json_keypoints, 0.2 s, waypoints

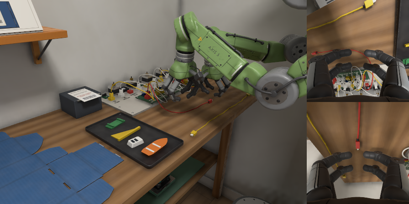R 389 -59 40, -2 -31 -95, 100 -7 0, 23, tips 18 -20 130, 18 19 130, -18 19 130, -18 -20 130. L 404 180 88, 12 -12 -99, 34 94 -7, 26, tips 18 21 131, 18 -21 131, -18 -22 131, -18 21 131. Base. Camera -28 831 416, 60 -69 -41, -75 -66 1
{"right": {"points": [391.5, -21.9, 153.6, 367.3, -57.4, 39.6, 410.0, -60.6, 39.5], "thumb": [18.1, -19.6, 130.2], "index": [18.4, 19.4, 130.2], "middle": [-18.4, 19.3, 130.2], "ring": [-18.4, -19.5, 130.4]}, "left": {"points": [390.0, 194.0, 206.7, 412.4, 201.5, 86.8, 396.5, 158.1, 90.1], "thumb": [18.1, 20.9, 130.8], "index": [18.4, -21.4, 130.8], "middle": [-18.4, -21.6, 130.8], "ring": [-18.4, 21.2, 130.6]}, "base": [0.0, 0.0, 0.000]}

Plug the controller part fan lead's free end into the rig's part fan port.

{"right": {"points": [391.3, -22.1, 151.1, 366.7, -57.1, 36.8, 410.3, -60.3, 36.8], "thumb": [18.1, -19.8, 130.4], "index": [18.4, 20.0, 130.4], "middle": [-18.4, 20.0, 130.5], "ring": [-18.4, -20.0, 130.5]}, "left": {"points": [390.1, 194.2, 206.6, 412.4, 201.6, 86.7, 396.5, 158.1, 90.0], "thumb": [18.1, 21.4, 130.7], "index": [18.4, -22.1, 130.9], "middle": [-18.4, -22.2, 130.7], "ring": [-18.4, 21.3, 130.5]}}
